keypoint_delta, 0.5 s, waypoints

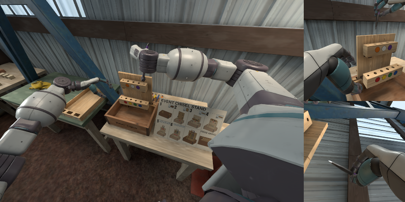R -52 238 690, 31 32 89, -85 -33 42, 8, tips 22 44 154, 30 72 155, 6 73 154. L -337 476 602, 63 77 5, -37 36 -86, 69, tips 21 -13 153, 30 -102 154, 6 -103 154. Base. Head -32 44. Camera 736, 0 69 72, 100 0 0

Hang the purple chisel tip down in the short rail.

R446522380506443511518457502t501507498i500495498m500498499 L500501500499501495502498503t500500500i500500500m500499500 B500500500
